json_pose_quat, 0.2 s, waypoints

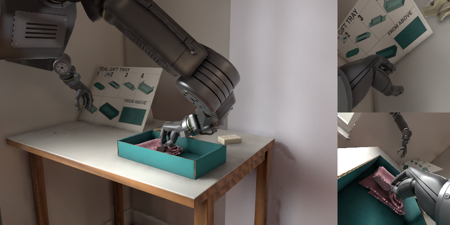R 448 -139 777, 7 42 -91, 18 89 42, 0, tips 13 44 101, 19 49 107, 3 47 106, -11 39 102, -23 41 92. L 526 322 852, -9 0 -100, -100 0 9, 44, tips 13 -11 104, 17 -68 105, 3 -68 105, -11 -68 103, -24 -69 91. Base. Camera -332 -656 1082, 82 53 -20, 54 -84 -1
{"right": {"position": [0.448, -0.139, 0.777], "rotation": [0.018, 0.094, 0.972, 0.216], "gripper": 0.000, "thumb": [0.013, 0.044, 0.101], "index": [0.019, 0.049, 0.107], "middle": [0.003, 0.047, 0.106], "ring": [-0.011, 0.039, 0.102], "little": [-0.023, 0.041, 0.092]}, "left": {"position": [0.526, 0.322, 0.852], "rotation": [0.030, 0.708, -0.705, -0.033], "gripper": 0.044, "thumb": [0.013, -0.011, 0.104], "index": [0.017, -0.068, 0.105], "middle": [0.003, -0.068, 0.105], "ring": [-0.011, -0.068, 0.103], "little": [-0.024, -0.069, 0.091]}, "base": [0.000, 0.000, 0.000]}

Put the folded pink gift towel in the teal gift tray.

{"right": {"position": [0.450, -0.142, 0.777], "rotation": [0.017, 0.086, 0.975, 0.206], "thumb": [0.016, 0.058, 0.091], "index": [0.017, 0.032, 0.099], "middle": [0.004, 0.039, 0.101], "ring": [-0.011, 0.043, 0.102], "little": [-0.024, 0.045, 0.092]}, "left": {"gripper": 0.045, "index": [0.018, -0.069, 0.105]}}
